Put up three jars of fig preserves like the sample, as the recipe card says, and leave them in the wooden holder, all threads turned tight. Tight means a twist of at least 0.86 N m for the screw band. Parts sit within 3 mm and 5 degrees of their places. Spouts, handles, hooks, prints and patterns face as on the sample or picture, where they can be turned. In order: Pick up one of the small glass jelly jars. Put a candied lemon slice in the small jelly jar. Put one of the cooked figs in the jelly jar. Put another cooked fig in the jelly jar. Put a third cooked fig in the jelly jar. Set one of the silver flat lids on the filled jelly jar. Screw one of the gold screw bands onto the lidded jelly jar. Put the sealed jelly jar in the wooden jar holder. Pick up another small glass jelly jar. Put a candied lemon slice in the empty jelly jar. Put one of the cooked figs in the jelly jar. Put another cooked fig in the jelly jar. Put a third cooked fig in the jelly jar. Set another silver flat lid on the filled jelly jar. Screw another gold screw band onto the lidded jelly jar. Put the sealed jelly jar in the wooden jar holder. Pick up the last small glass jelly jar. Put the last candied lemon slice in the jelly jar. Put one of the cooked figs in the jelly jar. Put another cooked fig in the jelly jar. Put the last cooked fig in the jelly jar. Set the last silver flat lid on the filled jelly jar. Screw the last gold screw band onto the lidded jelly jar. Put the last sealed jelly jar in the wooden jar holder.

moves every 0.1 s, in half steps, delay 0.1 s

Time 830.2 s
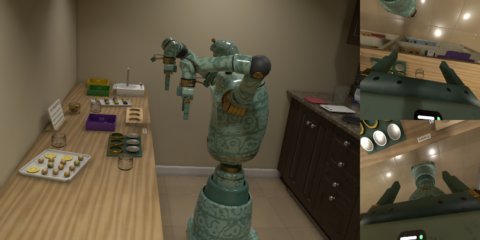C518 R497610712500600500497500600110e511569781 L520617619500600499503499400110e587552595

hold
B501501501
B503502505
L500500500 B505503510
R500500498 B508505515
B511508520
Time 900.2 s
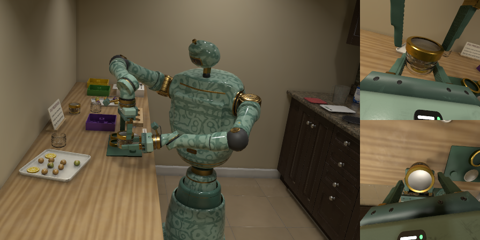C518 R458639599500600500451500587088e437578668 L454650599401512490490500599063e572624574

R502500501502396501500
R502500501502394501500
R502500501500396500500
R502500501500396500500
R502500501500396500500
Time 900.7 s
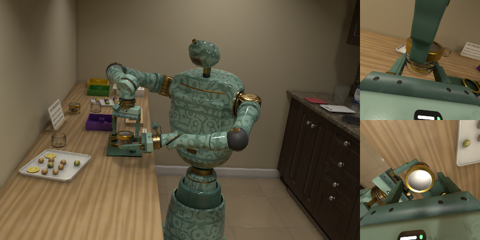C518 R458639599500600500400500506088e434588667 L454650599401512490490500599063e572624574

R502500501501396498500
R502500501500396500500
R502500501500396500500
R502500501500396500500
R502500501500394500500
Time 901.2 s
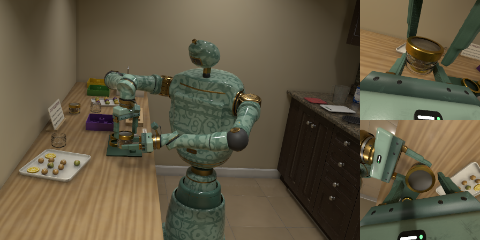C518 R458639599500600500440500420088e433597666 L454650599401512490490500599063e572624574

R502500501500394500500
R502500501500396500500
R502500501500396500500e506538489
R502500501500396500500e505528494
R500500500500408500500e501508498
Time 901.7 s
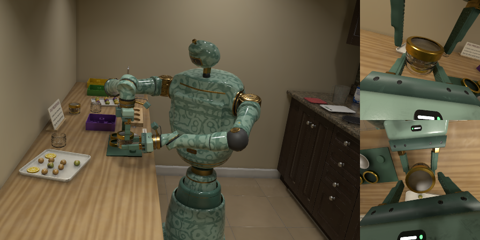C518 R458639600500600500535500406088e433606664 L454650599401512490490500599063e572624574

R502498501499426502500
R502498501500456500500
hold
hold
hold
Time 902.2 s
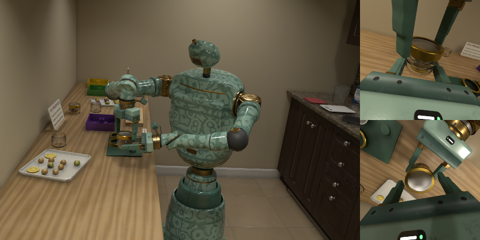C518 R458640599500600500579500439088e434608663 L454650599401512490490500599063e572624574

R500500503499500502460
R500500503499500502460
R502498501500502500460
R500498500500502500490
R500498500500516500490
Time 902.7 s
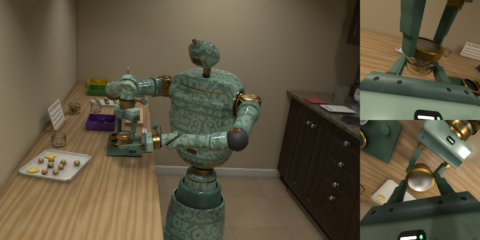C518 R458640600500600500579500439071e434608663 L454650599401512490490500599063e572624574

R502498501500544500490
R502498501500570500500
R502498501500590500500
R500498500500598500500
R499496502500600500500
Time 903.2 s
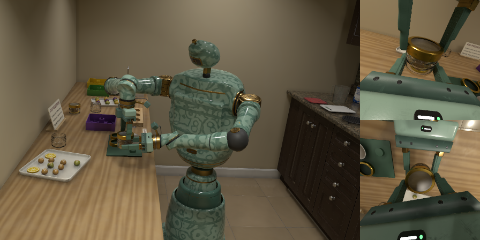C518 R458640599500600500533500406071e433603664 L454650599401512490490500600063e572624574

R499496502502600501500
R500496503502600501500
R500496503500600503500
R500496503502600501500
R500496503502602501500
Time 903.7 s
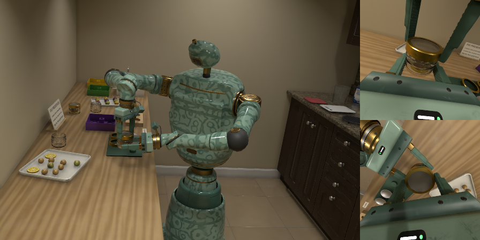C518 R458640599500600499442500418071e433594667 L454649599401512490490500600063e572624574

R500496503500600500500
R500496503500600500500
R500496503500602500500
R502494501502600501500
R502494501502598501500
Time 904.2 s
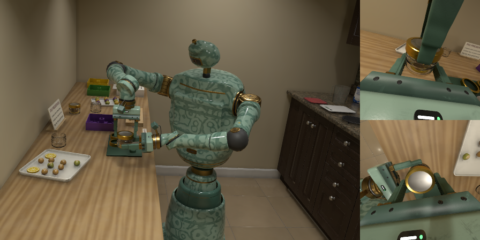C518 R458640599500600499400500500071e435585668 L454649599401512490490500600063e572624574

R502496501500594500500
R500496503500582500500
R500494503500562500500
R502494504502540501500
R503494502502526501500
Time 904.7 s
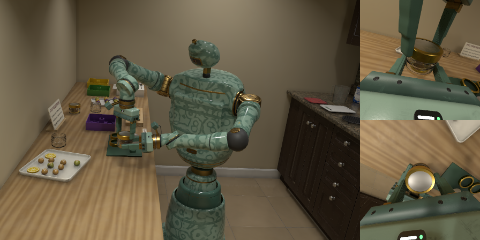C518 R457640599500600499426501567071e437578668 L454649599401511490490500600063e572624574

R502494501502520501500
R502494501502520501500
R500496503502520501500
R502496504500522500500
R500494503500522500500
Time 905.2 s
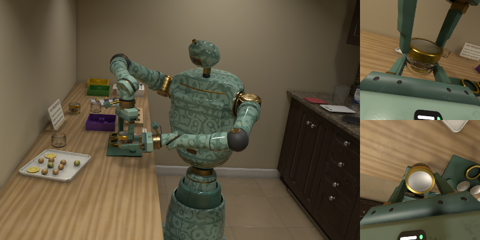C518 R458640599500600499441501581071e439576668 L454649599401511490490500600063e572624574

R502494501502520501500
R502494501502522501500
R502496501502522501500
R502496501500518500500
R500498503500496500500 L502498501500500500500
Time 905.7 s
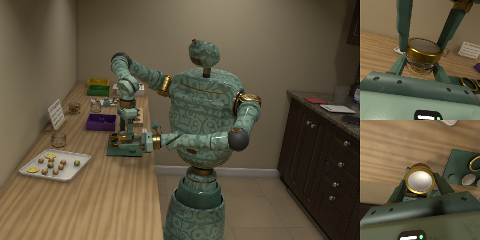C518 R458640600500600500453500588071e440574668 L454649599401511493493500600064e572624574

hold
hold
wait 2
B500500499
B500499492
B500499482
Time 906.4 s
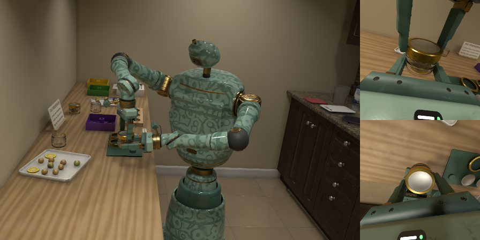C518 R458640600500600500452500588071e440574668 L454649599401511492492500600063e572623574

B499498472
B499498463
R501498503 B498497453
B498496445
B498496438
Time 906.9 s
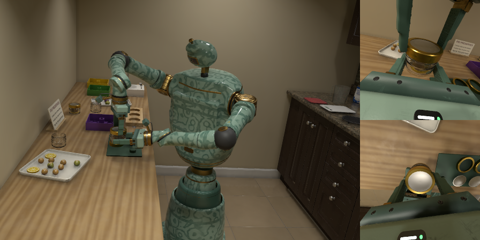C518 R446640613500600500463500593071e436574683 L443649613401511504504500600063e557623574

B498496432
B498495427
B498495424
B498495420
B497495420
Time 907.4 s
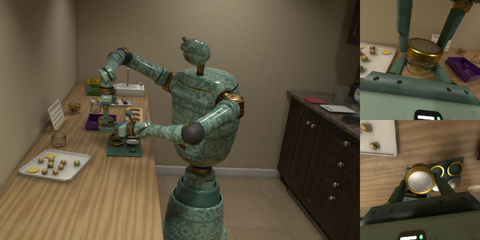C518 R427640647500600500488500599071e436574718 L424649648405512530530500595063e524623581

B497495421
B498495425
B498495429
B498495432
B498496439
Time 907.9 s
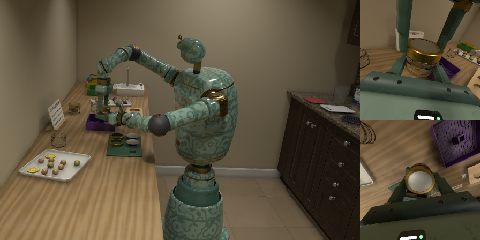C518 R417640690500600500517500598071e446574755 L414649692418512556557500582063e490623598

B498496445
B499497453
B499498463
B499498473
B500499484
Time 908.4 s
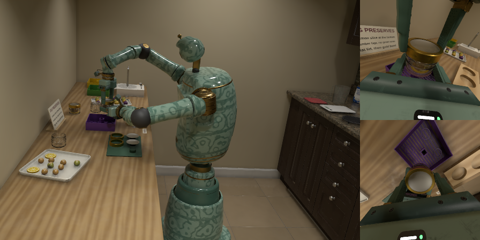C518 R417640719500600500536500593071e458574777 L415649721431512571572500570063e471623615

B500500493
hold
hold
hold
hold
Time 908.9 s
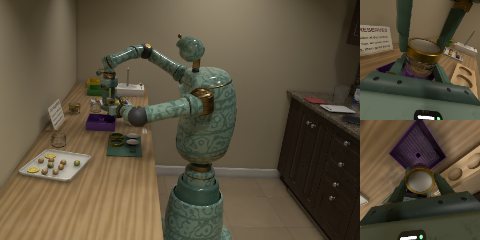C518 R418640723500600500539500592071e460574780 L415649726433511573574500568063e469623618

hold
hold
R502498500500500500500 L502498500500500500525
hold
hold
hold
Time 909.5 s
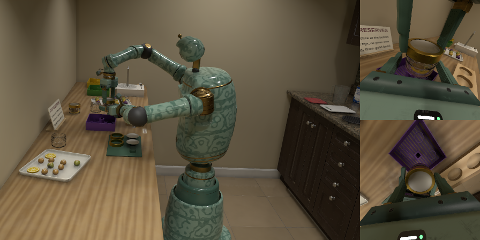C518 R418640723500600500539500592071e460574780 L415649726432512573573500568088e469623618

R502482500
R500456502
R491448521
R476460552500498500500
R471480582
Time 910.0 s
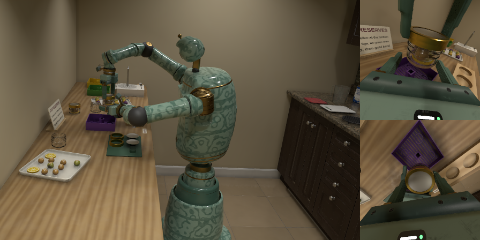C518 R417633725500600500539500592071e462571781 L415649725433511573574500568088e469623617

R478494601500498500500
R501502603
R530508600500498500500
R547512595500496500500
R557514593502496500500
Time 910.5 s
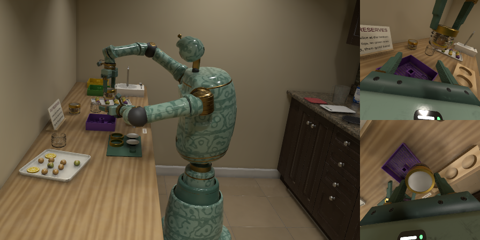C518 R415632750500600499537501593071e468574799 L415649726433512573574500568088e469623617

R561514592
R561514592502498500500
R561514592
R561514592500498498500
R558518590500496498500
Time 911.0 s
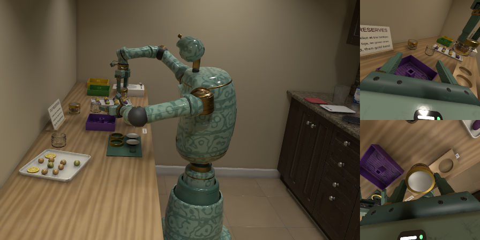C518 R430637775499600500534500594071e485581823 L415649726433512573574500568088e469623617

R556526589
R547536581501498498500
R535546565
R521538540502498500500
R510518516
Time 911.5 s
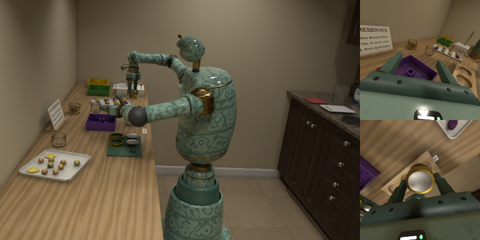C518 R443645798500600499532501595071e503597837 L415649726433512573574500568088e469623617

hold
hold
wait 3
L502498500
hold
hold
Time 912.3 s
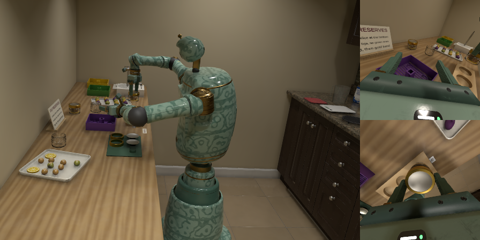C518 R444648800500600500531500595071e505599838 L415649726433512573574500568088e469623617

R507526496
R514556490
R515564492
R513560493
R507548496
